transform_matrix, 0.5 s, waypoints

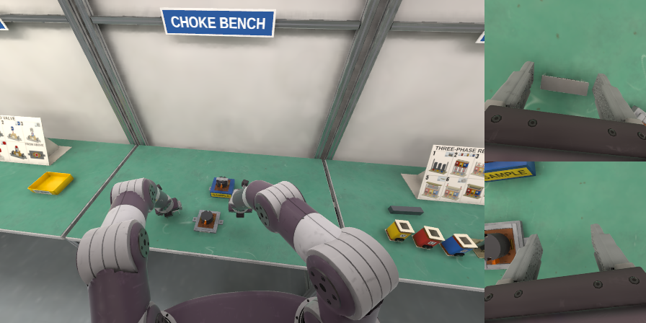R 511 -32 123, 41 -3 -91, -10 -100 -1, 68. L 581 311 47, 41 12 -90, 29 -96 0, 81. Base. Camera 26 -4 885, 72 -5 -69, -7 -100 0
right matrix: 0.905 -0.098 0.415 0.511 -0.094 -0.995 -0.030 -0.032 0.416 -0.012 -0.909 0.123; gripper: 0.068
left matrix: 0.865 0.292 0.409 0.581 0.264 -0.957 0.125 0.311 0.427 0.000 -0.904 0.047; gripper: 0.081
base: 0.000 0.000 0.000

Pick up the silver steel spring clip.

left matrix: 0.864 0.292 0.411 0.581 0.263 -0.956 0.126 0.311 0.430 0.000 -0.903 0.041
